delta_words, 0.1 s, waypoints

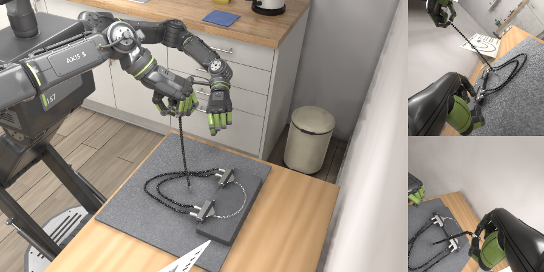R -49 542 709, 7 99 -11, 100 -8 -5, 0, tips 19 37 106, 19 56 107, 7 45 63, -10 43 56, -22 42 51. L 49 753 897, 7 86 -51, 16 49 86, 9, tips 18 -30 106, 18 -64 108, 6 -43 74, -10 -41 66, -22 -39 59. Base. Camera 830, 1 64 77, 100 -2 0

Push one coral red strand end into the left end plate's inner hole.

R left 17 down 55 away 23 ccw 16 tipleft 1 open 1t501512494i503487491m500499501r500500500l500500500 L right 0 close 1t500500500i500500500m500500500r500500500l501500499 B500500500
